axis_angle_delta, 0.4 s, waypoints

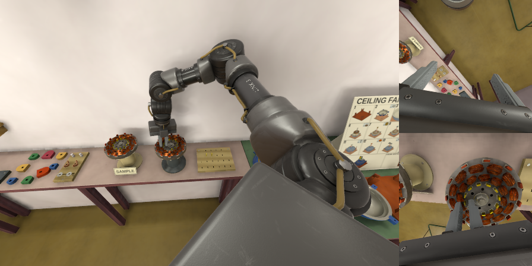R 568 -295 168, 6 11 -99, -46 -88 -12, 14. L 583 246 498, 0 0 -100, 0 100 0, 110. Base. Head -46 43. Camera 108 -60 690, 51 -53 -68, -72 -69 0

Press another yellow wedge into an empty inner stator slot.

right position: -4.1 -6.1 2.5; rotation: -0.28 0.26 -0.92 3.6
left position: 0.0 0.0 0.0
base: 0.0 0.0 0.0
